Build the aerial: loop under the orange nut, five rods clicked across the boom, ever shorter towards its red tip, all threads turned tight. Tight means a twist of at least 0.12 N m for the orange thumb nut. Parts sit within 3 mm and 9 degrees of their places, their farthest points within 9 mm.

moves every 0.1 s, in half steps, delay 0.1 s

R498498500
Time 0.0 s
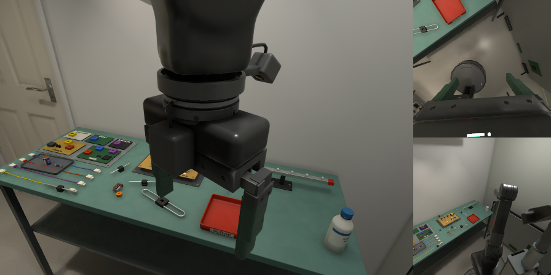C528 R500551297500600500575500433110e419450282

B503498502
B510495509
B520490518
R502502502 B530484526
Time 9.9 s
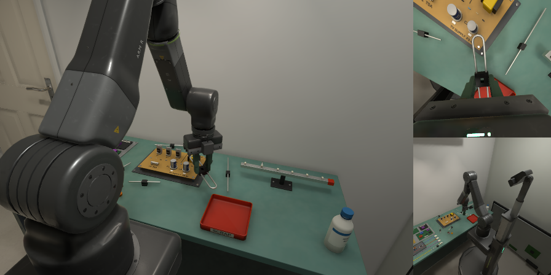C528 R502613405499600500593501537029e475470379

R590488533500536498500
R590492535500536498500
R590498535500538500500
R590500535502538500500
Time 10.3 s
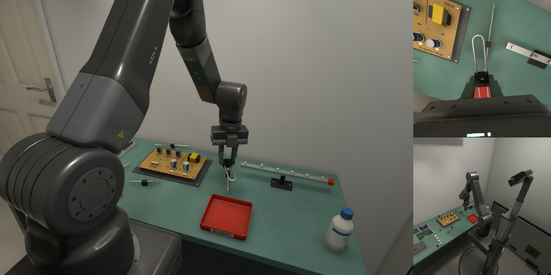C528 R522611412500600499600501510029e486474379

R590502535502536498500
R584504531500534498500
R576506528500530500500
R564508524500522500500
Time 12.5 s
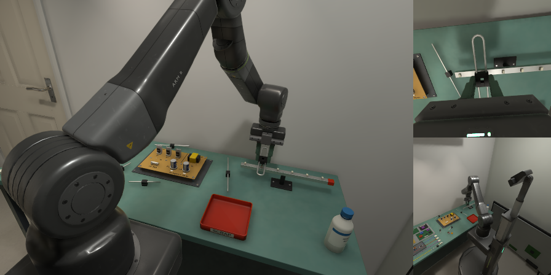C528 R553616425500600500596500470029e504490385

R498514500
R500516498
R500514500
R498514498
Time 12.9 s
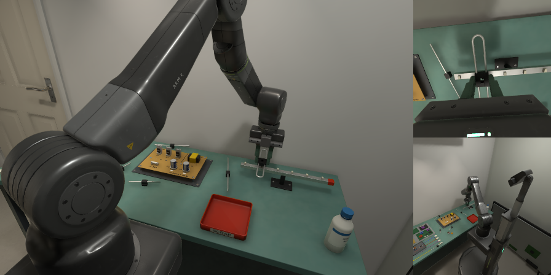C528 R553619425499600500596500470029e504491386

R498514498
R498514498
R498512498
R498506498
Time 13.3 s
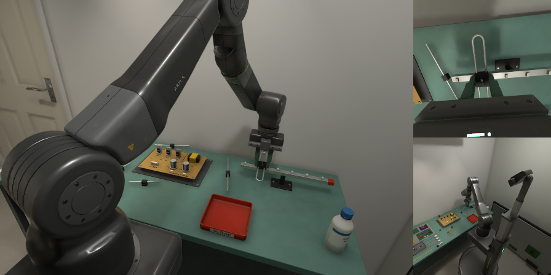C528 R553622425500600500596500470029e505494387

R496504498500498500500
hold
hold
R498504498500500500514
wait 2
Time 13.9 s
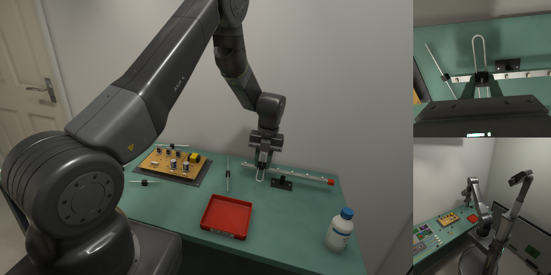C528 R553623425500600500596500471029e505494388

hold
hold
R498498500
hold
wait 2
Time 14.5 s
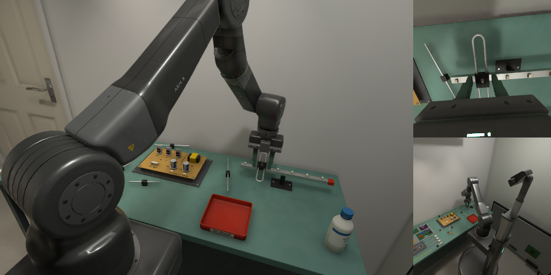C528 R553623425500600500596500471043e505494388

R498486498
R494470498
R482454495500496500500
R463446492500492500496
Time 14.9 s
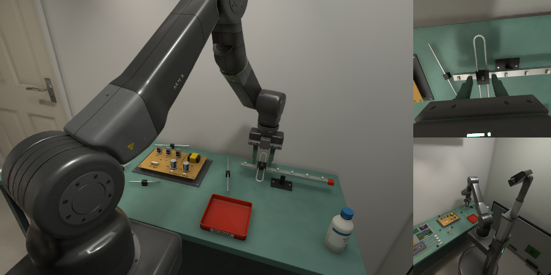C528 R552619425500600500596500471043e504492387

R437446486500484500500
R417454481500478500500
R405464480500476500500
R399474478500476500500
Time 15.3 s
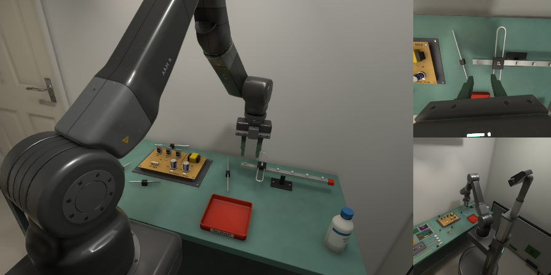C528 R538609422500600500599500484039e495480382

R396484476500476500500
R396490476500478500500
R397496478498478502500
R397500478498476502500
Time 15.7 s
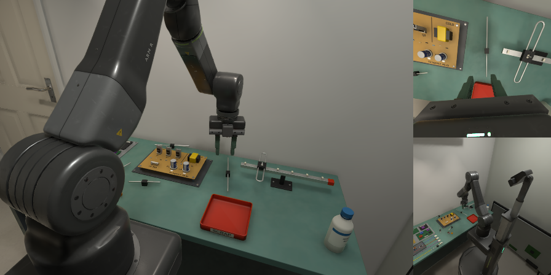C528 R515606417500600500600500502039e481471378

R397502478500476500500
R396504476500476500500
R396508476500476502500
R396510476500476502500
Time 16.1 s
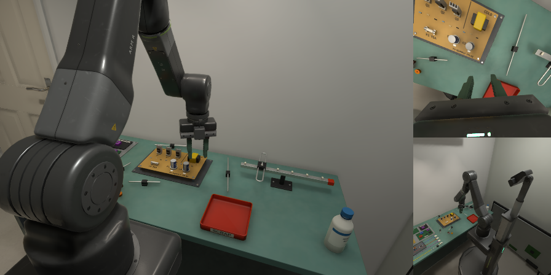C528 R492607412500600500598500521039e468467377

R398512476500476502500
R398514476500476502500
R399516478500476500500
R399520478500478500500
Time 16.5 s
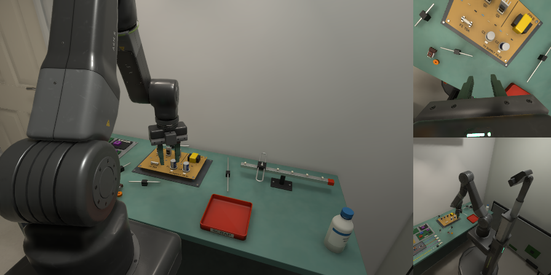C528 R469610408500600500592500538039e455465377

R401526478500478502500
R403530478500476502500
R405536478500476502500
R411542479500476502500
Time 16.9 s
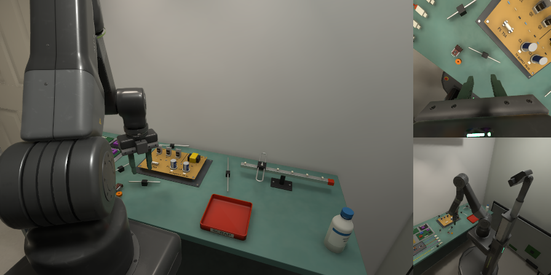C528 R447616403500600500584500554039e438468379

R423546482500480502500
R437548486500484502500
R457548490500490500500
R476544493500496500500
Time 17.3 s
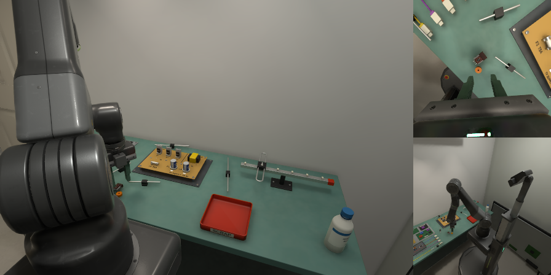C528 R431626399500600499575500566039e422476384

R488534497500498502500
R496524498
R500512498
hold
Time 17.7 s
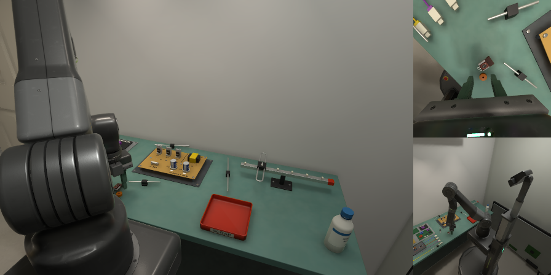C528 R429633399500600499574501567039e416483389

hold
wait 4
R506500498
hold
hold
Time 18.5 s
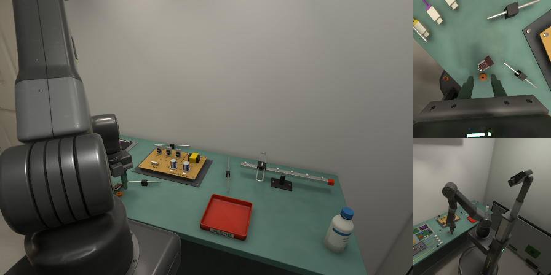C528 R429634399500600499574501567039e416484389

hold
R502504498
R504510498
R504512500
R504512500
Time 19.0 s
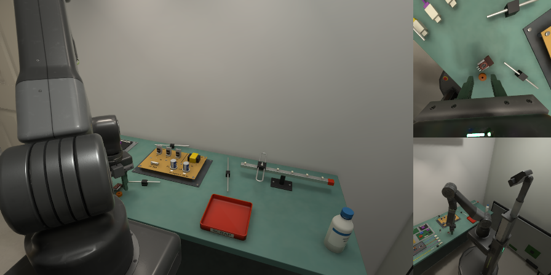C528 R430635399500600499574501567039e416485390

R502510498
R502506498
hold
R500500500
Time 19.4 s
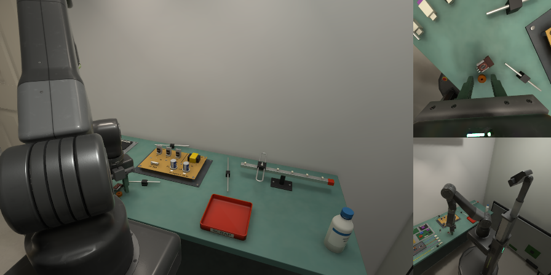C528 R430637399500600499574501567039e416487392

R500500498502500500474
hold
hold
hold
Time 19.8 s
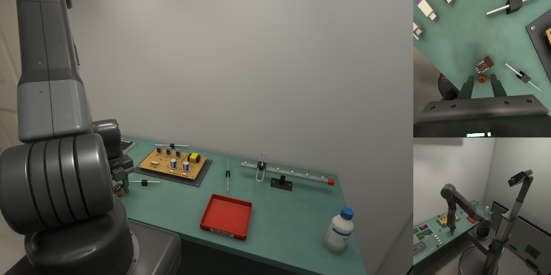C528 R430637399500600500574500567039e415488392

hold
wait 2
R502498500500500500493
R502498500500500500504
hold
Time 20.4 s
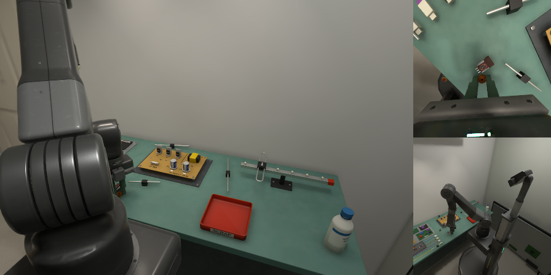C528 R430637399500600500574500567018e415488392

hold
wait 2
R500486498
R502470498
R504450498500494500500
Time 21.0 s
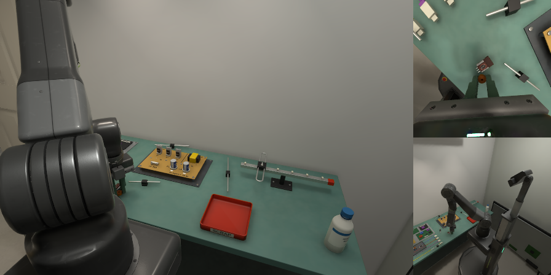C528 R430635399500600500574500567018e416486391

R508434500500488500500
R528428504500480500500
R553430509500472500500
R575440516500468500500
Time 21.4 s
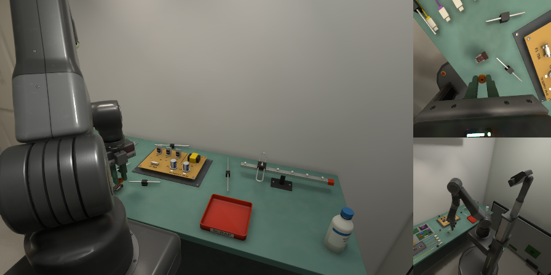C528 R434621400500600500566500575018e423474382

R589454519500466500500
R599466520500466500500
R601476520500466498500
R603486520500466498500
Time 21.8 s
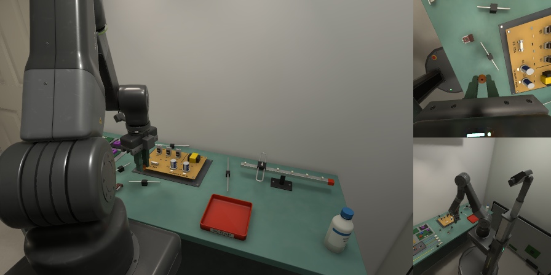C528 R454612404499600500545501589018e440466377

R603494522500466498500
R603498522502468498500
R603500522502466498500
R603502522500466498500
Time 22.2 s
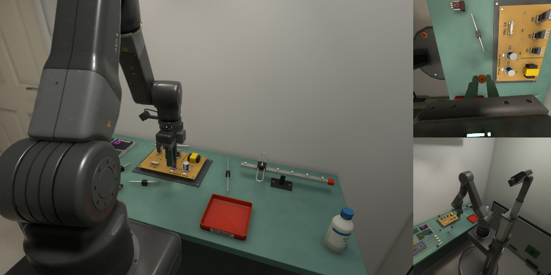C528 R477610409499600500521500598018e456466378

R603502522500466498500
R603502520500466500500
R603502520500466500500
R603502522500466498500
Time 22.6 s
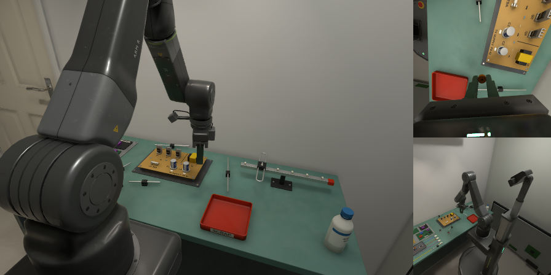C528 R500611414499600500495500600018e471470380

R601500522502466498500
R601502520502468498500
R601502520500468500500
R601504520500466500500
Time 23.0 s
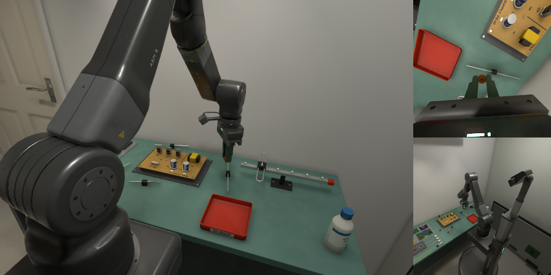C528 R523612419500600500470500595018e484475382

R599504520500466498500
R589504519502472498500
R577504518502478500500
R565504512500484500500
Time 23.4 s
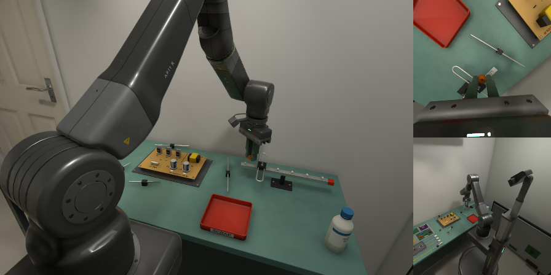C528 R544613423499600500449500586018e497483383

R551506509500492498500
R530510506
R512514503
hold
